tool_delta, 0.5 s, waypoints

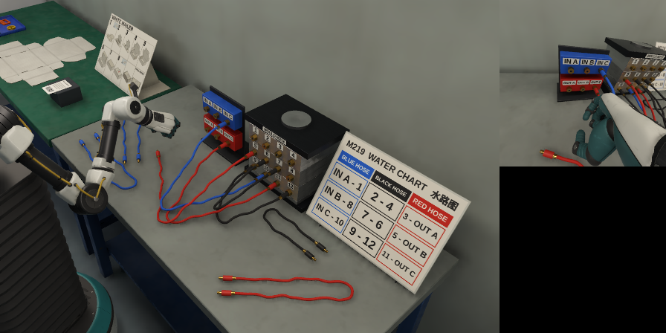R -295 1003 1417, -7 90 42, 99 0 17, 10, tips 18 29 107, 17 65 108, 7 44 74, -10 40 66, -22 39 59. Base. Camera 2010, 1 64 77, 100 -1 0

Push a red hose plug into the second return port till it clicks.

R475467599514498472500t500500500i500500500m500500500r500500500l500500500 B500500500
